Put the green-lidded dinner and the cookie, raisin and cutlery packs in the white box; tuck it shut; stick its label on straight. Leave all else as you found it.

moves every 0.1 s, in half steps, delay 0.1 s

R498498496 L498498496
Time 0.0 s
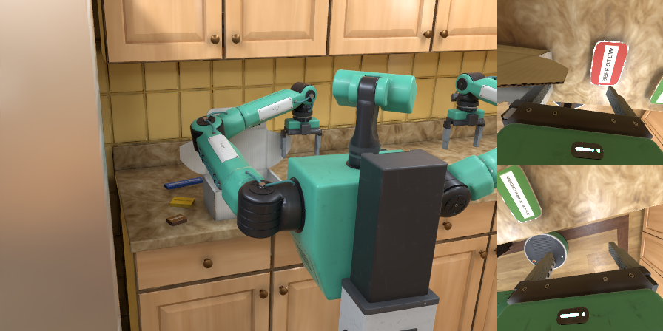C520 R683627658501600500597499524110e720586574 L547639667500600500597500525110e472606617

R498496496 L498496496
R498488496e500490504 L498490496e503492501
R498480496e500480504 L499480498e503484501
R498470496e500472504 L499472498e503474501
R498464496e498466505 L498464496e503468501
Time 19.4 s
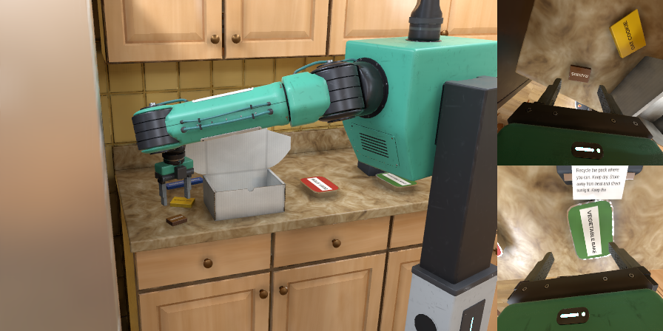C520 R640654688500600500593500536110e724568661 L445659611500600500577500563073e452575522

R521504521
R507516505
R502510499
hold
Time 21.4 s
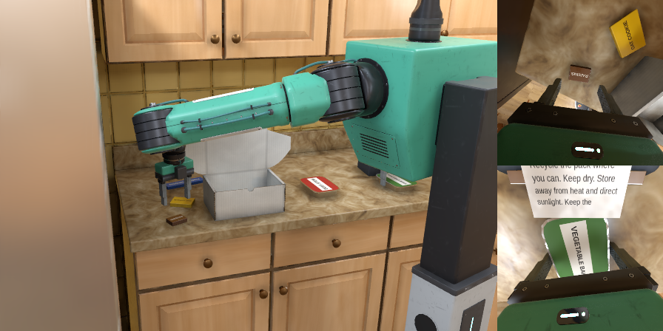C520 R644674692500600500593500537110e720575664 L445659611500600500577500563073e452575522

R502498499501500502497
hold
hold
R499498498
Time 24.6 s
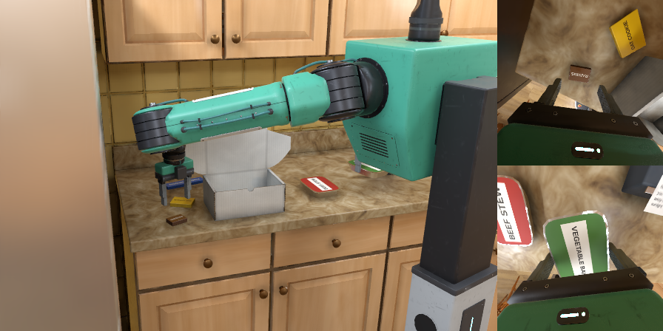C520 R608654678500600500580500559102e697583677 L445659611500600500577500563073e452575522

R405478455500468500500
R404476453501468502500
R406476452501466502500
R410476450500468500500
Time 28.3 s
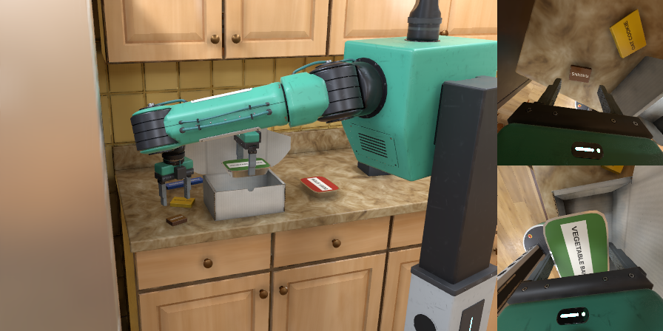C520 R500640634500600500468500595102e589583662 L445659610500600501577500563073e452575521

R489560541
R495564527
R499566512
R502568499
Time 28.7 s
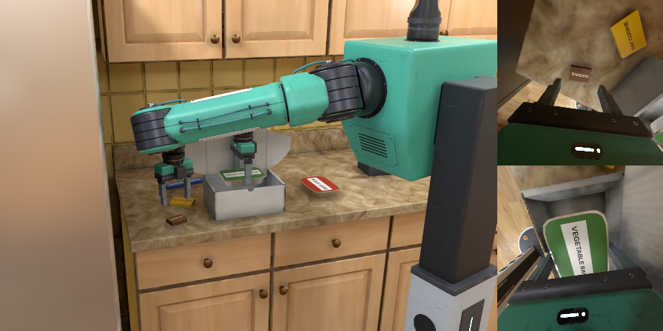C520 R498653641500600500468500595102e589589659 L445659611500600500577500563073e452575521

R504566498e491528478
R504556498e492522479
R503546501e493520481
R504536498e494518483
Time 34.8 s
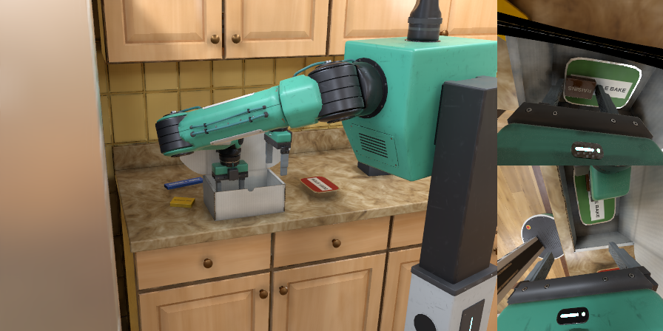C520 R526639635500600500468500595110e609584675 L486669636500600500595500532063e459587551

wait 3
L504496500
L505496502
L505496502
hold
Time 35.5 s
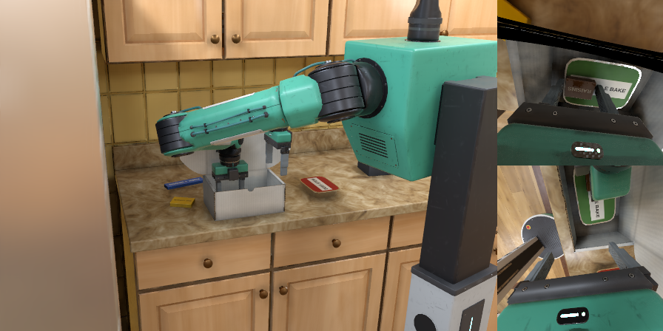C520 R526639635500600500468500595110e609584675 L487669636500600500595500532063e460587551

hold
R507478510496496506500 L504472498e495482503
R511454523494492512500 L503444496501502502500
R518426538492488515500 L505422491501510502500
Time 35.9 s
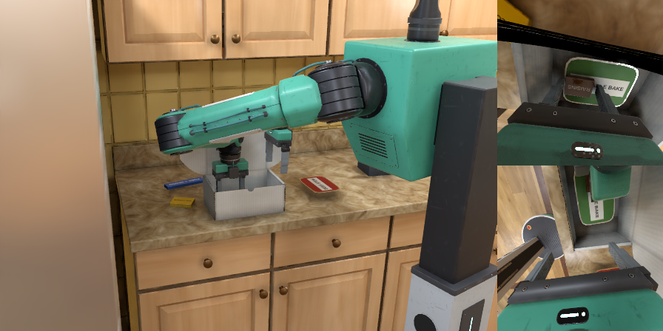C520 R526635637496600498465501594110e612583678 L486664636500600500595500531063e458583551

R521412543489484519500 L506420480500518500500
R523402547488482521500 L503434461500522500500
R523404547488482521500 L500456440500524500500
R521404548491484522500e564468527 L494468419498526501500
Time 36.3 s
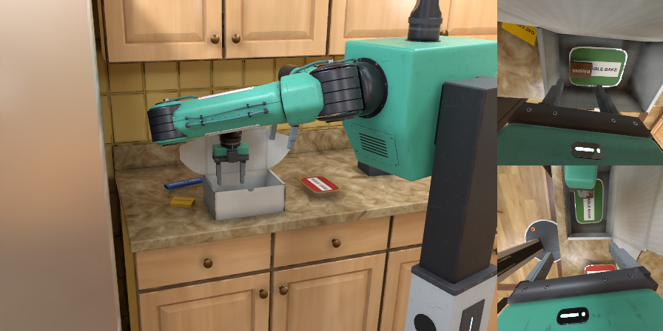C520 R531616646483598489454502589110e625577684 L487651629500600501599500517063e454577543

R519408544491484522500 L485468405500526500500
R516428534493486517500 L480468399500528500500
R511450523494492512500 L477470396499528498500
R505474511498496505500 L475470401497530499500
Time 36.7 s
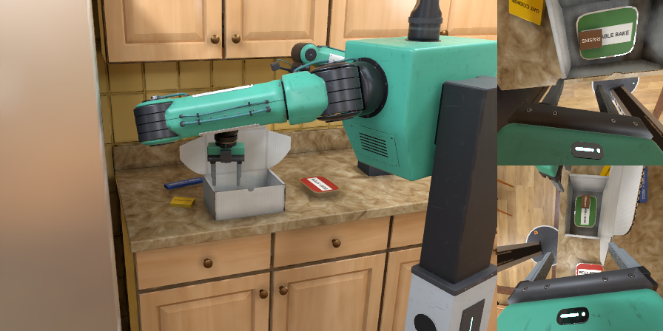C520 R534601654472594481446500584110e635573688 L483644609500600501600500497063e451571523

L475470412498528501500
L481474434500522500500
R504500500 L488480457500514500500
L495490480498508501500
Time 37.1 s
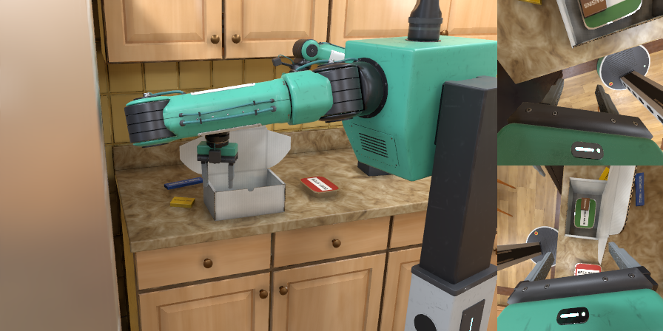C520 R533600654471594481445500584110e635572688 L478639594500600501598500481063e451566507

L502496495
hold
hold
B500500499
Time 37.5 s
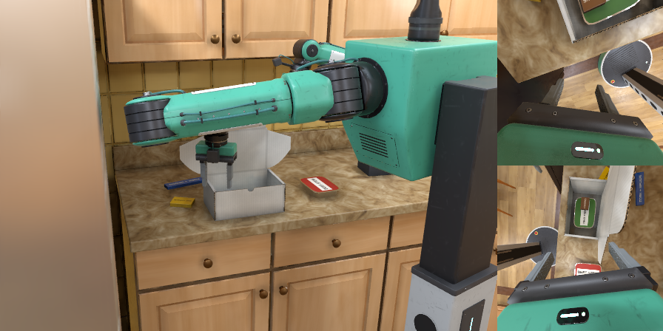C520 R534600655471594481445500584110e636572688 L478639594500600500598500480063e452566506

B503500490
B508499473
B514498455
B517498442
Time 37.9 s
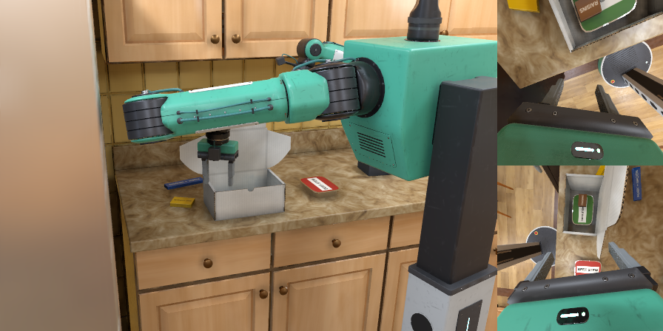C520 R540599661470594484451500587110e644572689 L480639605500600500596500473063e448566521

B519498437
B518498439
B515498448
B510499464
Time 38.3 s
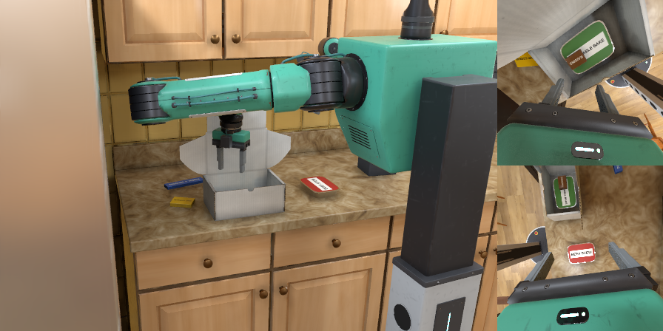C520 R559600680468594488467500594110e666572687 L490639634500600500590500457063e444566555

B505500484
hold
L498498496
hold
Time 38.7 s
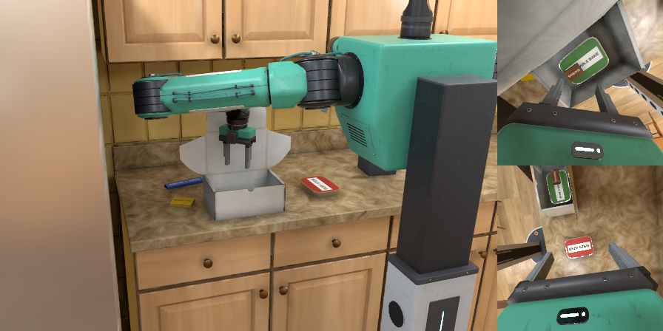C520 R562600681467594490469500595110e669572687 L492639637500600500589500454063e443566560

hold
hold
hold
hold
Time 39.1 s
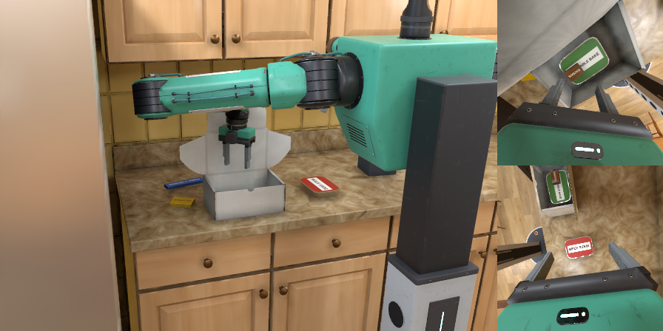C520 R562600682468594489469500595110e669572687 L492639638500600500589500454063e443566561

hold
L480492490501510497510
L457486481499518494500
L440480471500524491500
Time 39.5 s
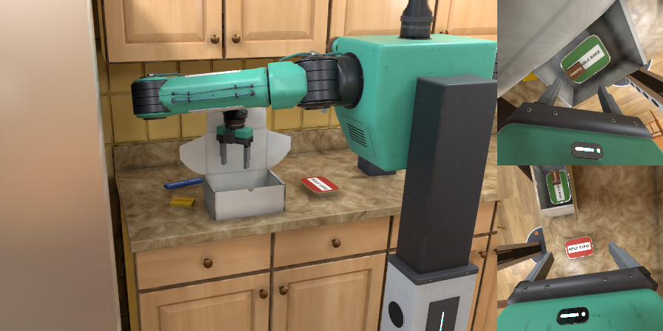C520 R562600682468594489469500595110e669572687 L488638636502600500586498449073e443565556

L433478468499528489500
L421476465501532488500
L414474464501534488500
L410474466503536488500
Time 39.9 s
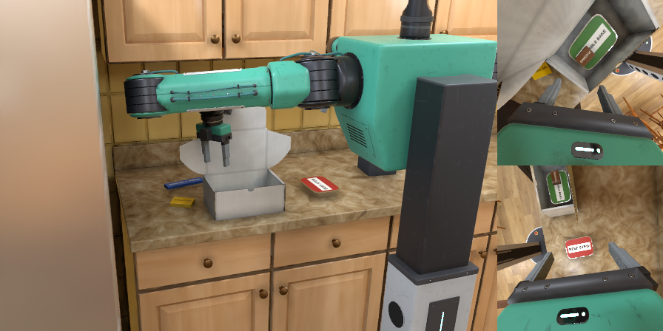C520 R562600682468594490469500595110e669572687 L471633629510599499572491431073e443560541

L415478470503536488500
L418488482503532488500
L424498499504528489500
L425514520504530489500
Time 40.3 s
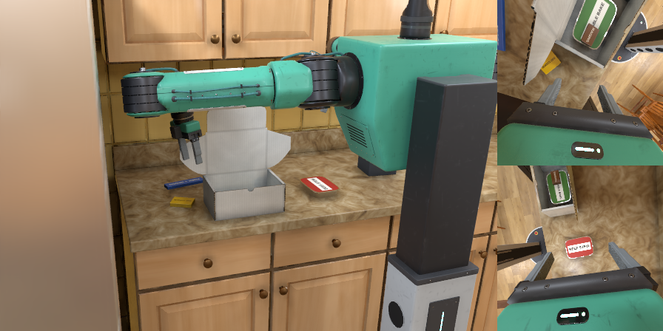C520 R562600682468594490469500595110e669572687 L454631625519598498554487416073e443558535

L422526537506534488500
L426538553507536488500e494522580
L433544563509536487500e498528597
L441548571509536487500e504534609
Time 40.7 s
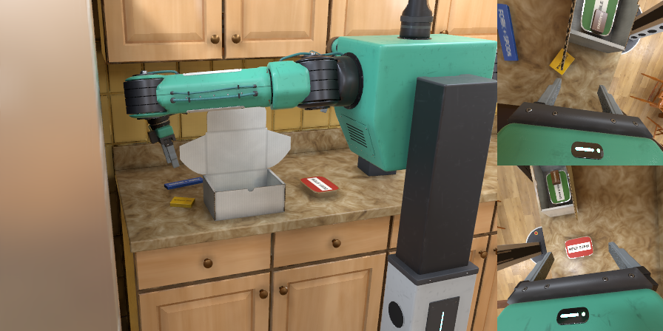C520 R562600682468594490469500595110e669572687 L438638635528596496530487405073e442563549

L452554570509536487500
L470554563510532489500
L495552549510530489500
L532544520512530488500
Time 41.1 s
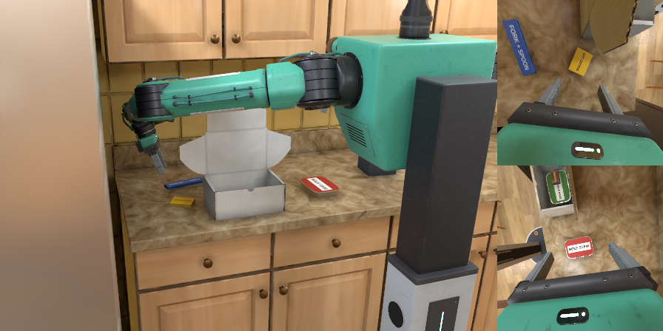C520 R562600682468594489469500595110e669572687 L430650648537593494505492400073e445571568

L562536495513530489500
L559534485511524490500
L537530489507518492500
L518518496505510496500
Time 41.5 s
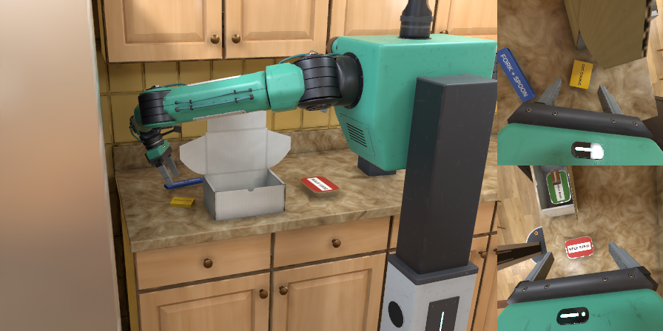C520 R562599681467594490469500595110e669572687 L440657647543590494487499401073e446575568

hold
L503498501
hold
L505500496
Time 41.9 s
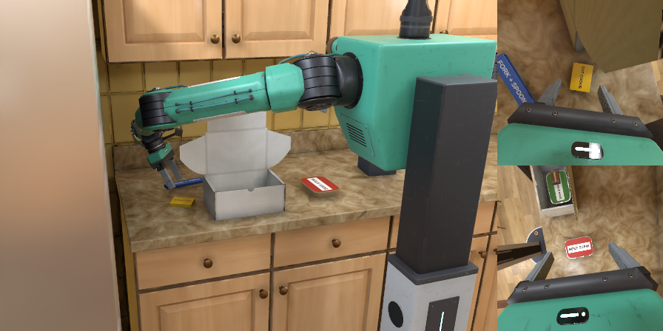C520 R562600682468594489469500595110e669572687 L441658647544590494485500401073e446576568

L511516495
L516534492
L521546492e506516513
L521546492
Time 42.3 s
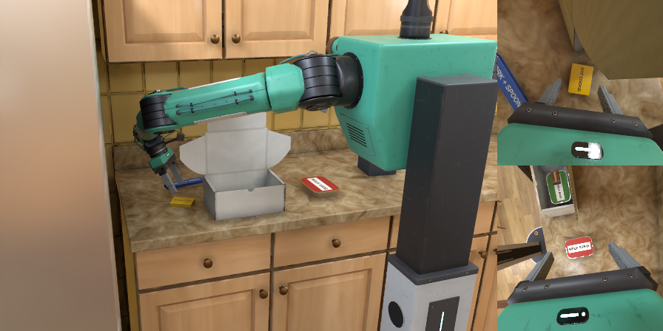C520 R562600682468594490469500595110e669572687 L443665646544590494485500401073e447578568

L518542496
R504498498 L513538496
L511532495
L510524497
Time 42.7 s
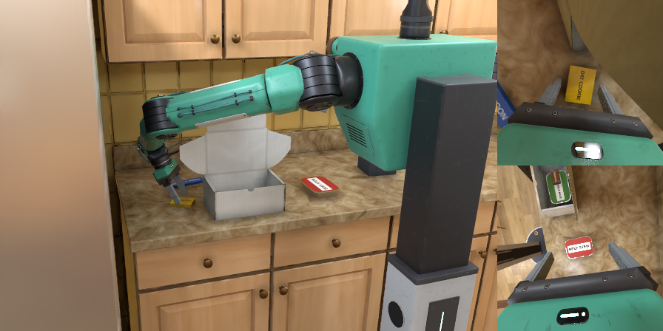C520 R562600682468594490469500595110e669572687 L446673646543590494485500401073e448581570

L508514498
hold
hold
L501498497500500500497
hold
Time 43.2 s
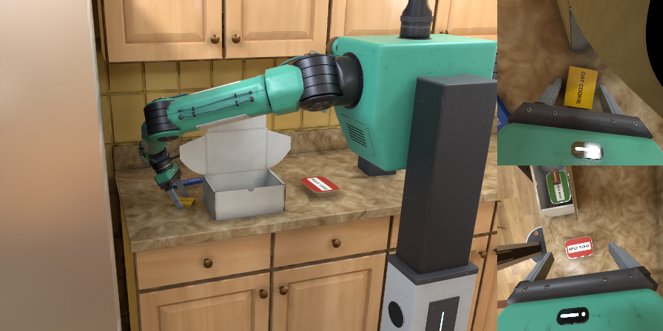C520 R562600682468594490469500595110e669572687 L446675645543590494485500401073e448582570

L502498499500500500497
hold
L502498499500500500497
hold
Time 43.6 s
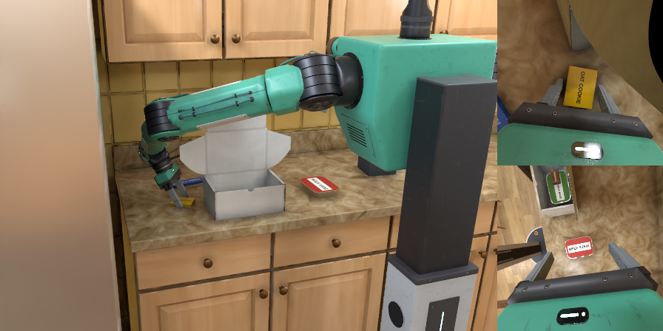C520 R562600682468594490469500595110e669572687 L446675645544590493485500401064e448583570

L502498499501500502497
hold
L504498498500500500497
hold
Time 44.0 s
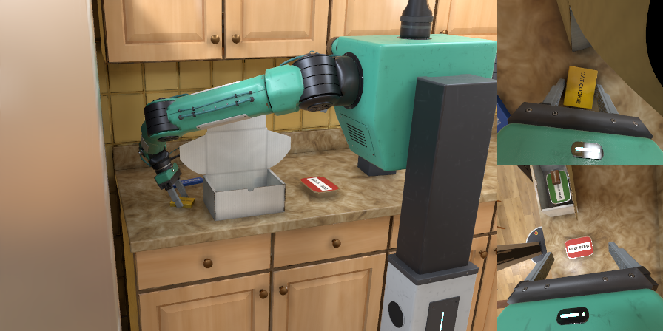C520 R562600682468594490469500595110e669572687 L446675645543590493485500401058e448582570

L502498499500500500497
hold
L502498499501500502497
hold
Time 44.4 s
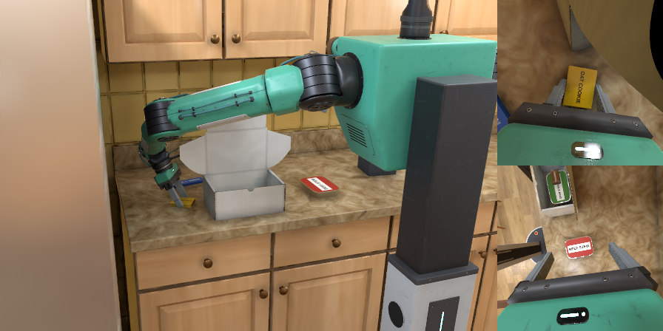C520 R562600682468594489469500595110e669572687 L446675645543590493485500401055e448582570

L504498498500500500497
L504498498500500500497
L504488498500500500497
L504468498
L502454499500500500497
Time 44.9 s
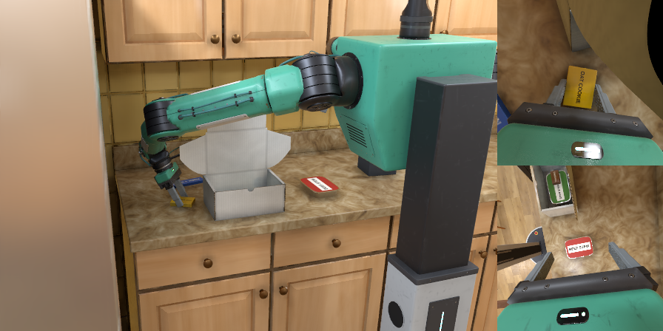C520 R562600682468594489469500595110e669572687 L446673645544590493485500401054e448581569

L502454499
L504468498
hold
hold
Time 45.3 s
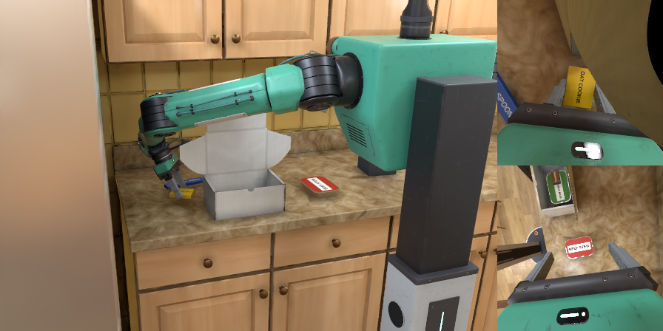C520 R562600682468594490469500595110e669572687 L446667645544590493485500401054e447579567

L502498499
hold
L493488499501498502500
L477474498501494502500e497486504
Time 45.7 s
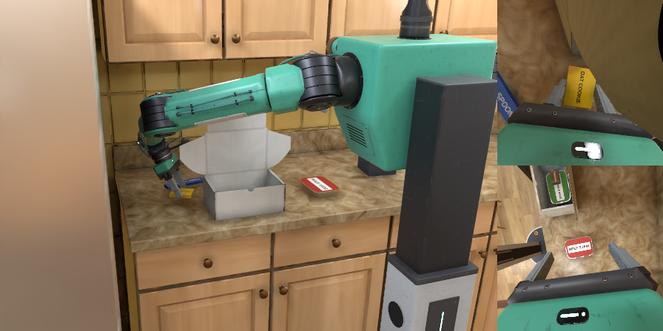C520 R562600682468594489469500595110e669572687 L445666646544590493486500401054e447579567

L463466489501490502500
L462468472500488500500
L484466448500488500500
L520458426500486500500
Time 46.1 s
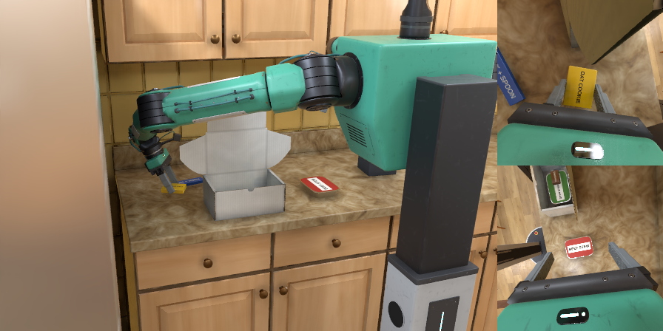C520 R562600682468594489469500595110e669572687 L439660640544590497494500400054e445574560

L547452413501486502500
L561450411501486502500
L572452419500486500500
L579458433499486498500
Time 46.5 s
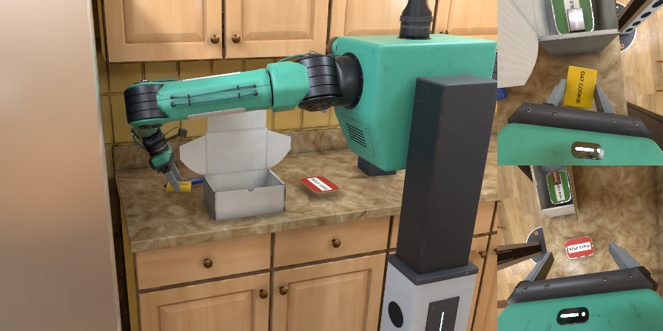C520 R562600681467594490469500595110e669572687 L450651623542591502504501400054e443564538

L583464451499488498500
L580474473499490498500
L585480497499488498500
L597486518499486498500
